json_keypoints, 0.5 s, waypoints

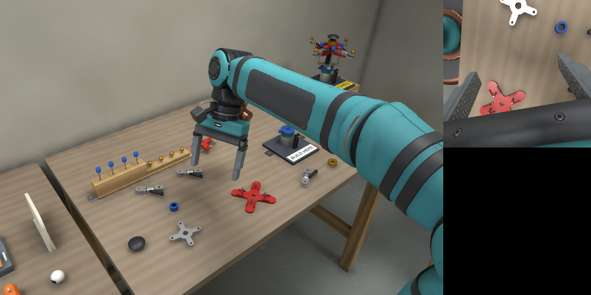R 478 -30 986, -12 31 -94, 94 35 -1, 97. Camera 0 378 1499, 60 -54 -59, -66 -76 2
{"arm": {"points": [492.4, -67.1, 1099.5, 423.1, -50.6, 986.6, 532.7, -10.1, 985.7]}}

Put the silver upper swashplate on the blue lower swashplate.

{"arm": {"points": [445.9, 31.4, 1032.9, 398.4, 85.4, 920.5, 511.9, 57.5, 919.8]}}
